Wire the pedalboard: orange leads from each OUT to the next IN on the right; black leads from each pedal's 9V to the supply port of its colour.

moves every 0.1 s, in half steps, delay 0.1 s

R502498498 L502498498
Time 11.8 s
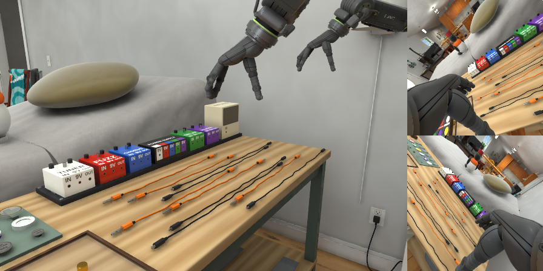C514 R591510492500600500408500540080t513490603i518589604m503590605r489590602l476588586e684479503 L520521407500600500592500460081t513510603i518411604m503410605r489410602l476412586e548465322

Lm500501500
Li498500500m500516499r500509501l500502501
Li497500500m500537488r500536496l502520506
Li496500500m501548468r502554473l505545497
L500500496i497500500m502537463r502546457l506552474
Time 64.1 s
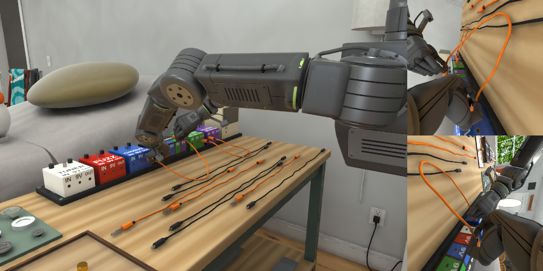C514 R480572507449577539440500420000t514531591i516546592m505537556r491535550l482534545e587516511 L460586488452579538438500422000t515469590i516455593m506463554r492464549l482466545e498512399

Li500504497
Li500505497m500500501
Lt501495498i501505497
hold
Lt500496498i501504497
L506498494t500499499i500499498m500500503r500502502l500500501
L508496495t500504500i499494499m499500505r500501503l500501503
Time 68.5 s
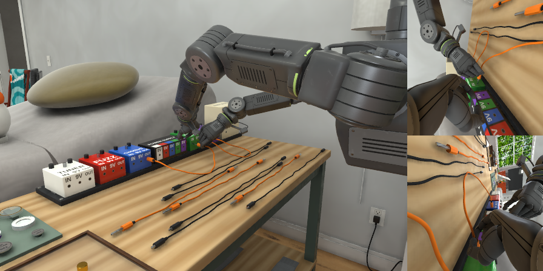C514 R501586531451580534442500418000t514531591i516546592m505537556r491535550l482534545e603530517 L484572510448577538440500420007t514475591i515447592m506463563r492467556l482467550e510500413

R498498500
hold
hold
hold
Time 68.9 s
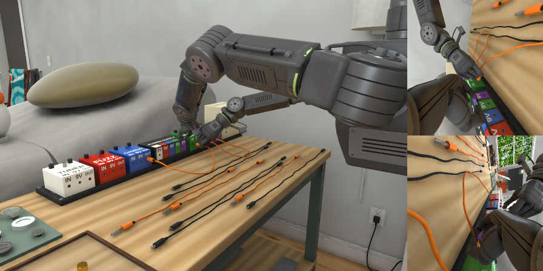C514 R500586531451580535442500418000t514531591i516546592m505537556r491535550l482534545e602530517 L484572510448577538440500420007t514475591i515447592m506463563r492467556l482467550e510500413

hold
hold
R500496496
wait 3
R494498502
R488498505
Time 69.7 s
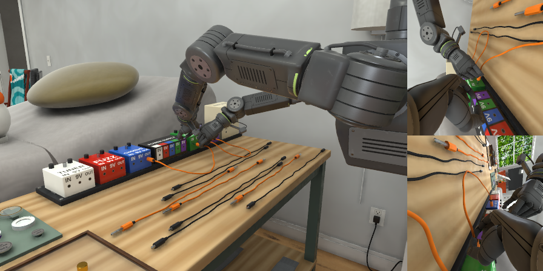C514 R500586531451580535442500418000t514531591i516546592m505537556r491535550l482534545e602530517 L484572510448577538440500420007t514475591i515447592m506463563r492467556l482467550e510500413

R483498509
R481498513
R479498514
R477498514t499504498i501496498r500500501l500500501
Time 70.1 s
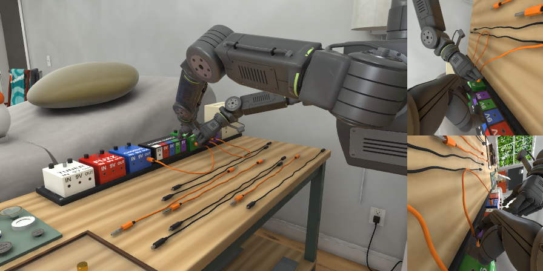C514 R498586533451580534442500418000t516531591i516546592m505537556r491535550l482534545e600531516 L484571510448577538440500420007t514475591i515447592m506463563r492467556l482467550e510500413

R477498514t499505498
R475496516i501495498m500500499r500500499l500500499
R477498516
Rm500500498
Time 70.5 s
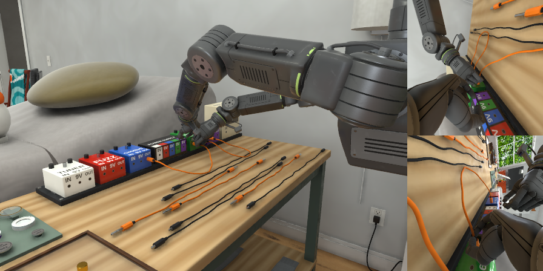C514 R495586535451580534443500418000t517530590i516546591m505537556r491535550l482534545e595532513 L484571510448577538440499420007t514475591i515447592m506463563r492467556l482467550e510500413

R498496500r500501499l500501499
R506496494t498506498
R509496493
R511496491
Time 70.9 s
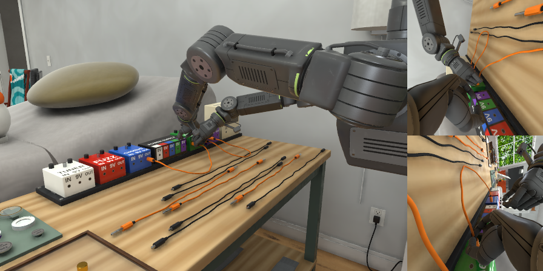C514 R495586535451580535443500418000t517530591i516546592m505537555r491536549l482535544e595532513 L484572510448577538440499420007t514475591i515447592m506463563r492467556l482467550e510500413

hold
R507496490t499504498i500497498
R505496492t500505498i500496498m500500501
hold
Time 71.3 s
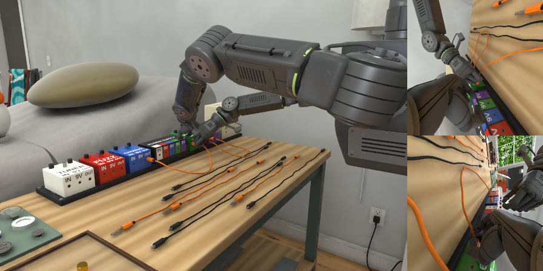C514 R496586534451580535442500418000t514530591i516545592m505537555r491536549l482535544e597532514 L483572510448577538440500420007t514475591i515447592m506463563r492467556l482467550e510500413

Rt501506497i501495497
Rm500500499
Rt501505497i501496497m501500500 Le498512500
Rt501501498i500501498m500500502r500498502l500500501e496494500 L502498494
R505494492t501497499i499506499m500500504r500499503l501498504 L504496494
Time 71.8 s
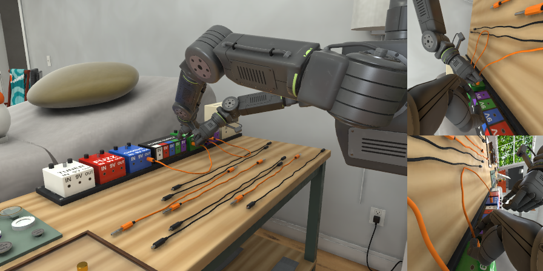C514 R496586534451580535442500418000t514530591i516545592m505537555r491536549l482535544e597532514 L484572510448577538440500420007t514475591i515447592m506463563r492467556l482467550e510500413

R507492492t501495500i499508500r500498506l500499503 L505492492
R507484492t500495500m500498504 L503494492506500502500
R504476496t500497500m500499503l500500501 L501498492515500507500
R502464494502506500500i500501500l500500501 L499500486523494510500
